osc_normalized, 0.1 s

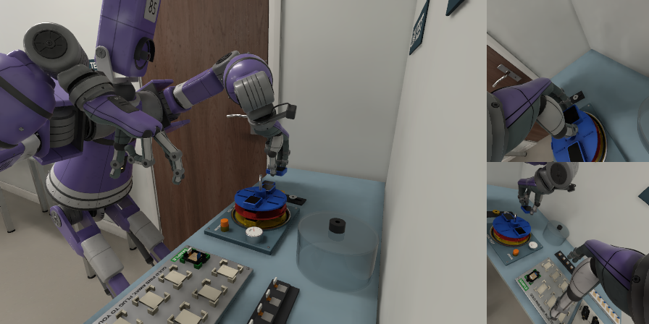R 447 -230 1033, -1 0 -100, 94 35 0, 96, tips 15 -12 123, 24 105 124, 6 106 125, -10 40 67. L 572 77 966, 0 0 -100, 1 -100 0, 33, tips 15 -21 124, 24 -69 125, 7 -70 125, -10 -43 56. Base. Camera 803 -518 1193, -46 83 -31, 88 48 -2

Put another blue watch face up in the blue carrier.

[0.000, 0.000, 0.000, 0.000, 0.000, 0.000, -1.00, 0.000, 0.000, 0.000, 0.000, 0.000, 0.000, 0.000, 0.000, 0.000, 0.000, 0.000, 0.000, -0.003, 0.004, -0.083, 0.000, 0.000, 0.000, 0.61, 0.000, 0.000, 0.000, 0.000, 0.000, 0.000, 0.000, 0.000, 0.000, 0.000, 0.000, 0.000, 0.000, 0.000, 0.000]
